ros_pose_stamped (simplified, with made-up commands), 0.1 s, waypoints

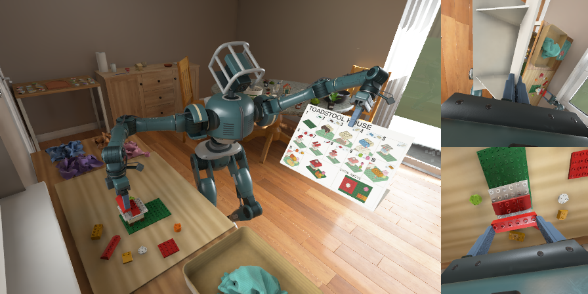R 283 -617 148, 0 0 -100, 98 20 0, 88. L 542 279 430, 13 -48 -87, 24 -83 50, 3. Base. Camera 1108 -616 828, -77 40 -50, 44 90 3
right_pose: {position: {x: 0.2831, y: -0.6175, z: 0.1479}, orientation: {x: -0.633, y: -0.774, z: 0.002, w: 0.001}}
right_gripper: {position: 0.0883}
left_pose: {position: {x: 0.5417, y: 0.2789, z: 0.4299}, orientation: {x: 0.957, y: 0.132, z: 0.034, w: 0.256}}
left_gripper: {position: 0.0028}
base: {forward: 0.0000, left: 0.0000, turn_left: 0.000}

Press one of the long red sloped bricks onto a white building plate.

right_pose: {position: {x: 0.2824, y: -0.6187, z: 0.1418}, orientation: {x: -0.634, y: -0.773, z: 0.000, w: 0.001}}
right_gripper: {position: 0.0774}
left_pose: {position: {x: 0.5410, y: 0.2784, z: 0.4303}, orientation: {x: 0.956, y: 0.132, z: 0.035, w: 0.258}}
left_gripper: {position: 0.0000}
base: {forward: -0.0002, left: 0.0000, turn_left: 0.000}
